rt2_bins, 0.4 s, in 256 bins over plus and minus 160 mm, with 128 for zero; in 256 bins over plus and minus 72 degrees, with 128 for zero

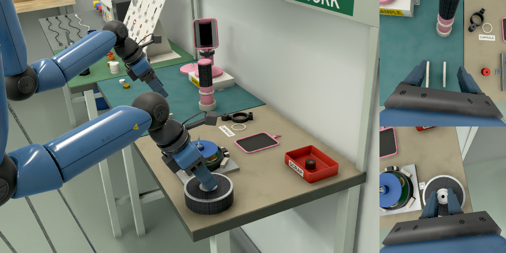R 420 -135 61, 48 0 -88, -2 -100 0, 25. L 474 337 95, 48 -7 -87, -14 -99 0, 76. Base. Camera 119 -891 616, 30 84 -46, 92 -38 -8

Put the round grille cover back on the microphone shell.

0 134 148 176 128 128 131 254 128 128 128 128 128 128 49 128 128 128
